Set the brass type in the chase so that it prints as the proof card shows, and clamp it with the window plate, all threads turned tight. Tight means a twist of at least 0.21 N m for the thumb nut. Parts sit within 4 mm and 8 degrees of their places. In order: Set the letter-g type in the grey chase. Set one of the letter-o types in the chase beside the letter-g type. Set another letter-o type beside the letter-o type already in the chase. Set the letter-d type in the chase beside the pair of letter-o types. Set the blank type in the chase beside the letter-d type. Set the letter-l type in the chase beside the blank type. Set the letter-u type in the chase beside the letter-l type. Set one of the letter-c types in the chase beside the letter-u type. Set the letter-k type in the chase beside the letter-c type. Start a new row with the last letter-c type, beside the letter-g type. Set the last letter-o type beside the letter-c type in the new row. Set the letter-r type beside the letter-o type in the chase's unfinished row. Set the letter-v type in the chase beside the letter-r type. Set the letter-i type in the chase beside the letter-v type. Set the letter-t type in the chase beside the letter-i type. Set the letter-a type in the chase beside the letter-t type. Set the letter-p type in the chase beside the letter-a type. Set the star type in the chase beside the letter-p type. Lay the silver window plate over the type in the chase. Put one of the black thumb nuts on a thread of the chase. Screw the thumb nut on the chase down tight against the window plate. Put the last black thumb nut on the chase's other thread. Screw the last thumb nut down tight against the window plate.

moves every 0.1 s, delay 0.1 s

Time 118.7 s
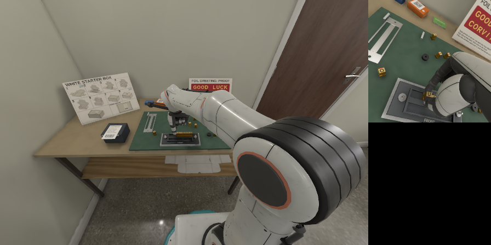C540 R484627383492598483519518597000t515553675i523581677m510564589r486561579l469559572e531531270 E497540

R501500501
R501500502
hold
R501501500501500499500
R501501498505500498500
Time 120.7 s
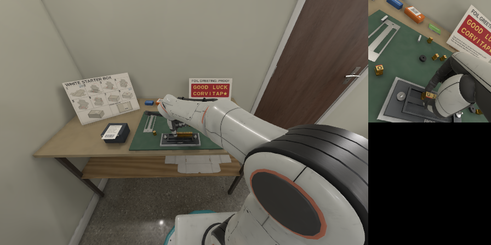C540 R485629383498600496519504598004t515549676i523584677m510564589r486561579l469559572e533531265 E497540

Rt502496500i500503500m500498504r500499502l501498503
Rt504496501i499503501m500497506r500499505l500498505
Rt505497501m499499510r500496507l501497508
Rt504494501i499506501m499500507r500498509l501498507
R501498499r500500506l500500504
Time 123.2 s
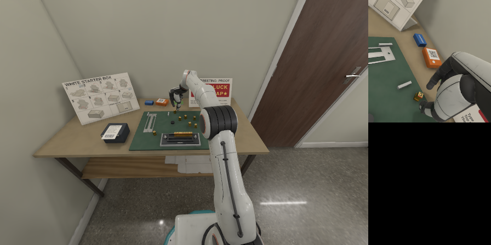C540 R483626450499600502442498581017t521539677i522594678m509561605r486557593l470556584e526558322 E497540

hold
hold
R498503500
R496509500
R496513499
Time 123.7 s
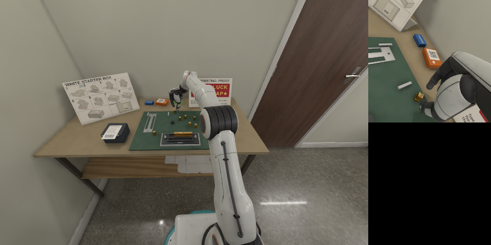C540 R482628451498600502442497581017t521540677i522594678m509561605r486557593l470556584e526558323 E497540

R498512499
R500510499
R500509499
R501504499
R501501499
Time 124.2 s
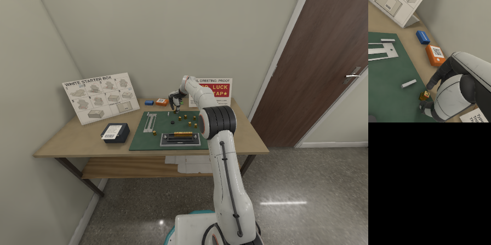C540 R481634450498600502442497581017t521539677i522594678m509561605r486557593l470556584e525559323 E497540

hold
Rt500503500i499499500
Rt501508500i500493500
Rt500512500i500490500
Rt500510500i501489500
Rt500504500i500496500
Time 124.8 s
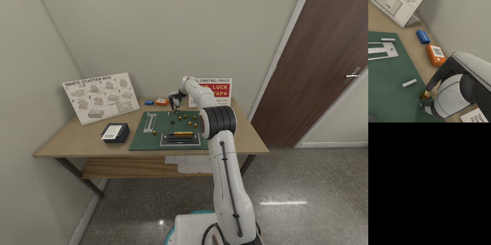C540 R481634450498600502442497581004t521549677i522587678m509561605r486557593l470556584e525559323 E497540

Rt500503500i500496500
Rt500503499i500497499
Rt501508497i501491497m500500497r500500497l500500498
Rt501513495i502487495m500500495r500500496l501500496
Rt501514495r500500496
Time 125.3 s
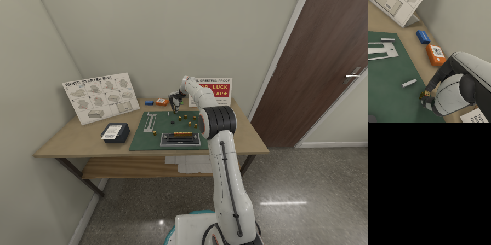C540 R481635450498600502442497581000t521552676i522582678m509562604r486557592l470556583e525559323 E497540

Ri502488496m500500495r500500496l501501496
R501497499m500500496r500500496l501501497
R501494499t502513496m500500496r500501496l501501497
R501484499m500500496r500501496l500501497
R501473498i502487496m500500496r499501496l500501497
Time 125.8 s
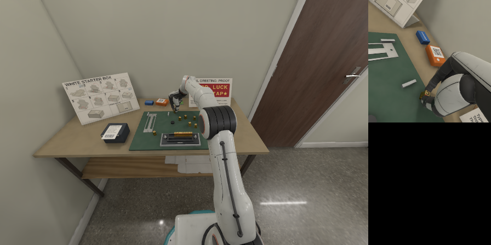C540 R481632450498600502442497581000t521552676i523582677m509562596r487558585l470557577e525559323 E497540

R500467492500502500500m500500496r499501496l500501497
R500469482499505499500m500500496r499501497l500501497
R499477467498509499500
R499486455498513498500m500501497r500502498l500501498
R499494448497514498500
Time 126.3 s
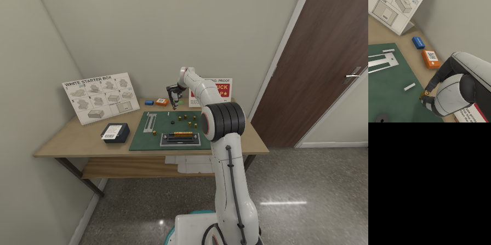C540 R481619437499600501453499588000t521552676i523582678m510562591r486559581l469559573e525547308 E497540

R499498446496514498500
R499500445496515498500
R499500445496515498500
R499500445495515498500
R499500446495515498500
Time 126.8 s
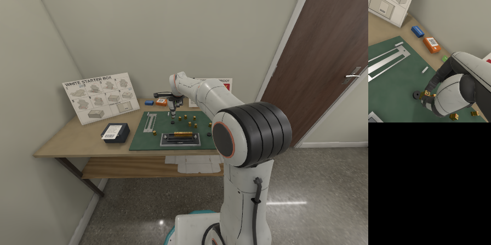C540 R480618408500600495480504598000t521552676i523582678m510563589r486560580l469560572e528534283 E497540

R499501447495515498500
R500502449495514498500
R500506460496511499500
R500509472496507499500
R500514485497504499500
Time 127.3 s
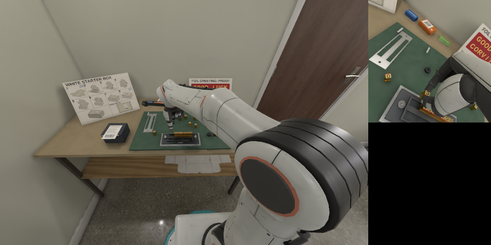C540 R479620385499600490503510599000t521552676i523582678m510563589r486560580l469560572e532531268 E497540

R500516494
R501511499
R501504500
hold
hold
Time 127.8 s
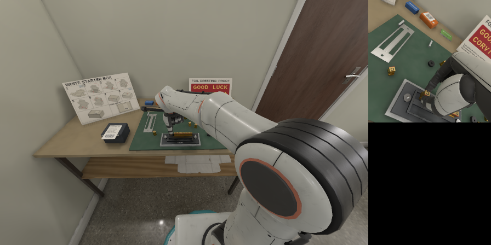C540 R479625383500599489504511599000t521552676i523582678m510563589r486560580l469560572e532531269 E497540

R504501498501499500500
R507504497503498500500
R506504498
R503503499
R501502499
R501502500
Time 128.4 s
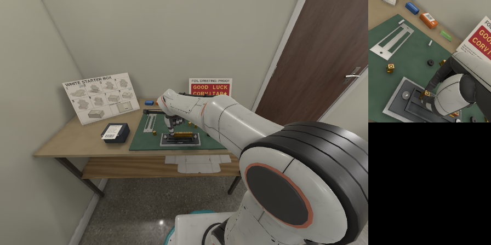C540 R481627383500600491503509600000t521552676i523582678m510563589r486560580l469560572e533531267 E497540

R501500501
R501500502
R500500501501500500500
R500501500502500500500
R501501498505500498500
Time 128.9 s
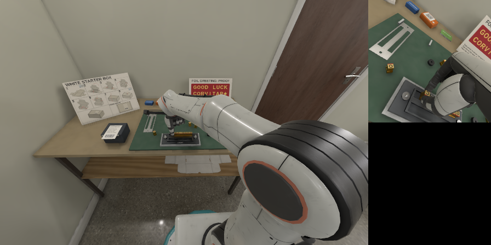C540 R481628384500600492503508600000t521552676i523582678m510563589r486560580l469560572e532531267 E497540

R501502496508500496500
R501501495508499495500
R502501496507499496500
R502501497504500499500
R503501498502500502500
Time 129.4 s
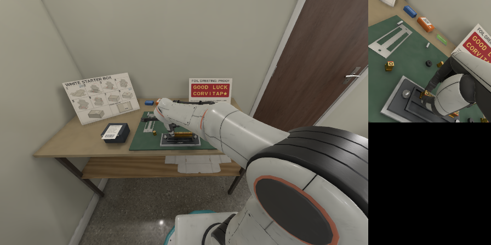C540 R482629383507600504502496600000t522552676i523582678m510563589r486560580l469560572e534530263 E497540

hold
hold
hold
R501500499t501510497i502490497m500501500r500501499
Rt500503499i500497499m500501500r500501500
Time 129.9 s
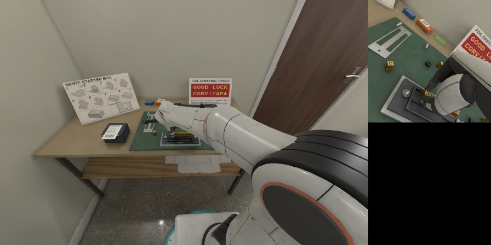C540 R482629382505600505502495600000t522552676i523582678m510563589r486560580l469560572e535530262 E497540

Rt500499500i500501500m500499500r500499500
Rt500499500m500499500r500499500
Rt500498500i500502500
Rt500498500i499502500
Rt500495500i499505500m500500502r500500502l500499502
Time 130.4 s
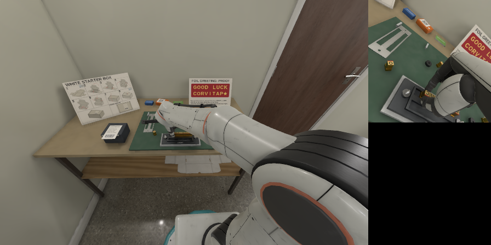C540 R482629382505600505502495600003t522550676i523584678m510563590r486560580l469560572e535530262 E497540

Rt500495500m500497505r500499505l501496504
Rt500495500m499499510l500499506
Rm499500506r500498509l501497506
Rt500496500i500503500m500500504l501499508
R501498500t500495501i500505500m500500503r499499506
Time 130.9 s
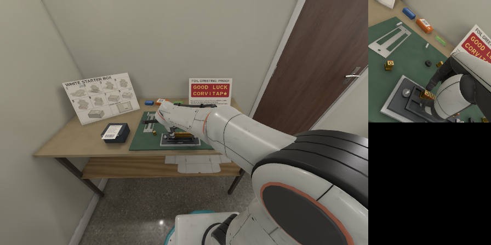C540 R482630382505600505502495600010t522544676i522590678m509562598r486557588l469556579e535530262 E497540

R501495500i499504500l500500503
R501488500m500500503r500500503l500500502
R503483500t500499500m500500503r500500502
R511484503499496501500m500500503
R519488508499491501500m499501503
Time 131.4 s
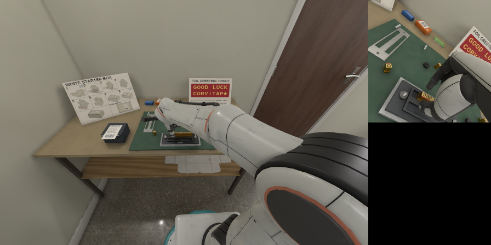C540 R483624383505600505501495600017t521539677i521594678m509561602r486557593l469555585e536530260 E497540

R526492511500489501500m499501503
R529495512500487500500
R530498512500487500500
R530499513500488501500
R530499512500488501500
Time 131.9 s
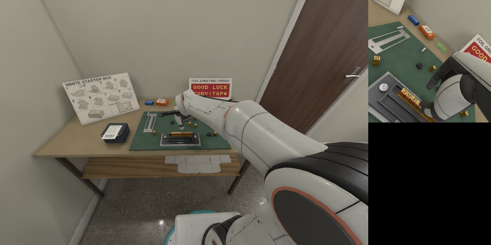C540 R497622389503600505479496598018t521539677i521594678m509562605r486557593l469555585e537530259 E497540

R529499512500488500500i501500500
R529499512500487500500
R530499513500487501500
R531500513500487501500
R535499515500485500500
